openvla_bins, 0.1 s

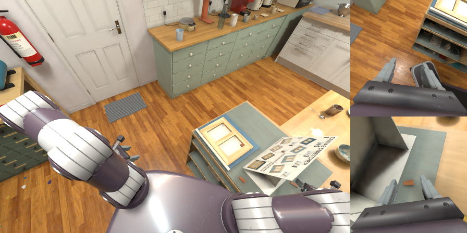R 716 377 764, 33 0 94, 86 42 -30, 60. L -230 197 748, 39 14 91, 73 56 -40, 66. Base. Camera 933, 0 -59 -81

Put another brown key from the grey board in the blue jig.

128 130 133 128 129 129 162 128 128 128 128 128 128 178 128 128 128
